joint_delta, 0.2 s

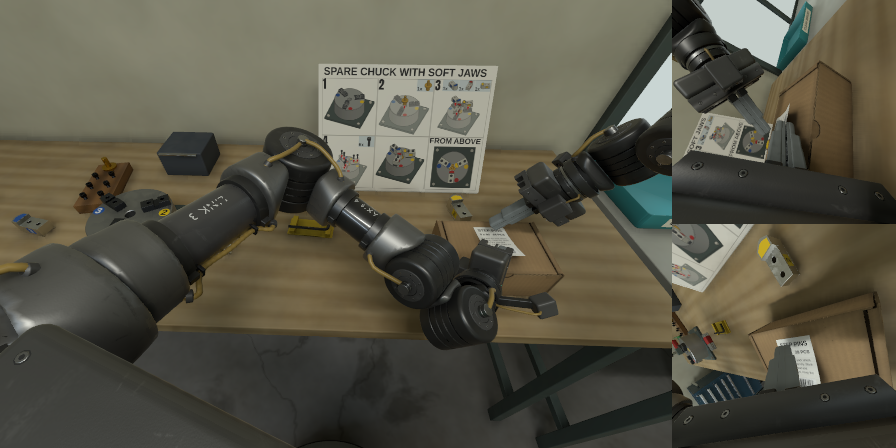R joints 109 23 -125 79 -33 43 -26, 611 -111 106, -10 56 -82, 14 -81 -57, 0. L joints 81 -1 -108 109 -16 -88 43, 540 -125 96, 90 -35 -26, -32 -12 -94, 0. Torso joints 671. Base. Head 22 47. Camera 124 29 527, 63 25 -73, 37 -93 0

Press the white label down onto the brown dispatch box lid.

R487498502504505485500501 L500499497498501500502501
